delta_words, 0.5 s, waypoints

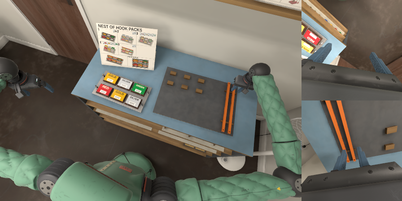R 554 830 411, 0 100 0, -95 0 30, 30. L -569 708 332, 0 100 0, -98 0 -17, 110. Base. Camera 1000, 2 93 37, 100 -2 0

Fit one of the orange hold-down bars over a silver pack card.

R left 2 down 104 near 50 L right 0 tipaway 0 B500500500
